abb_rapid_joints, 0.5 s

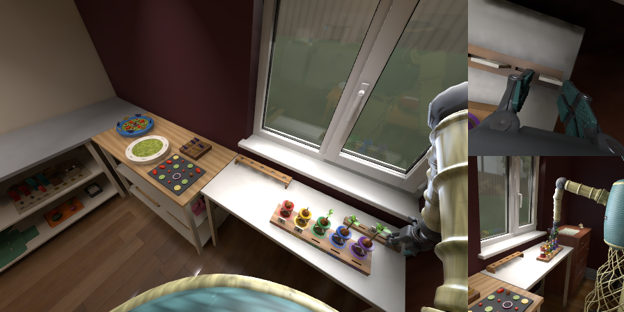R joints 110 13 -32 102 -81 25 85, 617 -609 849, 19 -9 -98, -40 -92 1, 56. Torso joints 813. Base. Camera 132 18 1668, 73 17 -67, 23 -97 0
MoveAbsJ [109.5,13.2,-31.8,102.4,-80.6,25.1,85.1], vmax, fine, tool0;
g_MoveTo 56.0;
Set_torso [812.6];
Set_base [0.0,0.0,0.0];

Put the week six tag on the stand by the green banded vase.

MoveAbsJ [109.5,13.2,-31.8,102.3,-80.7,25.1,85.1], vmax, fine, tool0;
g_MoveTo 26.0;
Set_base [-0.1,0.0,0.0];
